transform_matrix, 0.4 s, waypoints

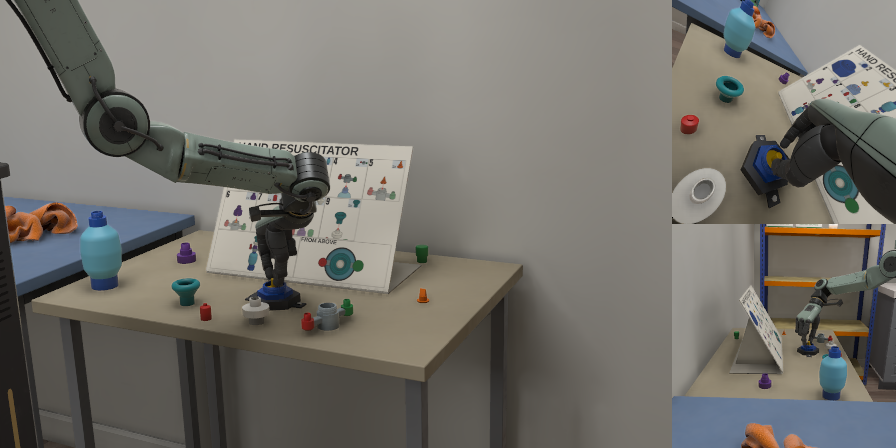R 492 -200 815, 6 7 -100, 64 76 9, 10, tips 21 38 147, 20 81 150, 8 52 85, -13 50 75. Base. Camera -890 -992 1328, 87 42 -25, 42 -91 -4
matrix: -0.765 0.641 0.061 0.492 0.644 0.762 0.071 -0.200 0.000 0.094 -0.996 0.815; gripper: 0.010; thumb: 0.021 0.038 0.147; index: 0.020 0.081 0.150; middle: 0.008 0.052 0.085; ring: -0.013 0.050 0.075
base: 0.000 0.000 0.000

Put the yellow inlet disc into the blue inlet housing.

matrix: -0.765 0.641 0.060 0.491 0.644 0.762 0.071 -0.200 0.000 0.093 -0.996 0.826; gripper: 0.035; thumb: 0.018 0.012 0.149; index: 0.020 0.086 0.150; middle: 0.008 0.052 0.089; ring: -0.013 0.049 0.079
